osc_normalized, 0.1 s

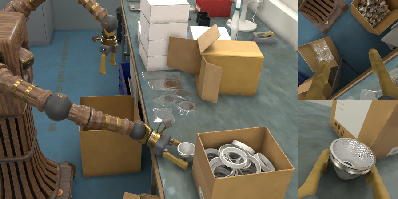R 757 -492 23, 83 -51 -25, -52 -86 2, 72. L 491 30 123, -6 2 -100, 50 87 -1, 85. Camera 463 -1392 870, 13 83 -54, 99 -13 4

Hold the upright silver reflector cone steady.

[-0.012, 0.009, 0.006, 0.000, 0.000, 0.000, -0.68, 0.000, 0.000, 0.000, 0.000, 0.000, 0.000, -0.70]
